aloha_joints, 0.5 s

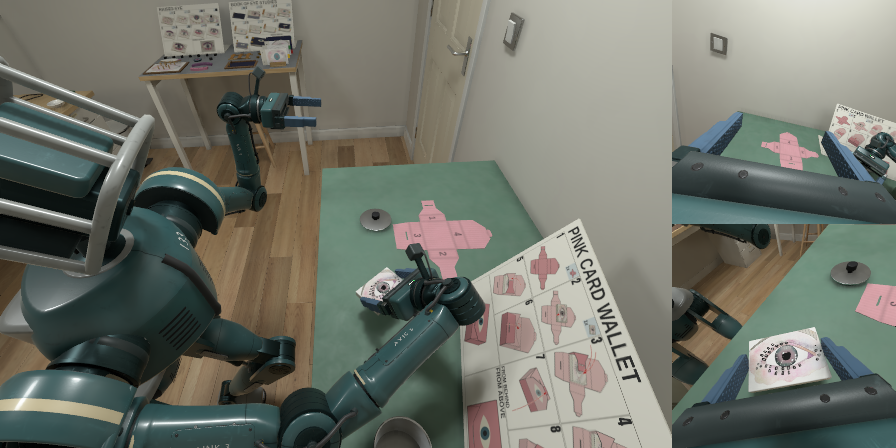R joints 73 -2 -48 46 -81 104 -81, 491 79 79, -50 58 -64, 76 65 0, 99. L joints 15 47 62 136 -105 90 9, 344 442 319, 100 -6 -7, -6 -100 6, 110. Torso joints 266. Base. Camera 421 -328 680, -4 71 -70, 100 0 -6
[0.262, 0.829, 1.088, 2.371, -1.829, 1.563, 0.163, 1.00, 1.276, -0.041, -0.837, 0.810, -1.421, 1.807, -1.409, 0.90, 0.266, 0.000, 0.000, 0.000]

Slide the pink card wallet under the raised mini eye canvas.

[0.262, 0.829, 1.089, 2.372, -1.828, 1.564, 0.164, 1.00, 1.305, -0.045, -0.827, 0.807, -1.406, 1.824, -1.388, 0.85, 0.266, 0.000, 0.000, -0.001]
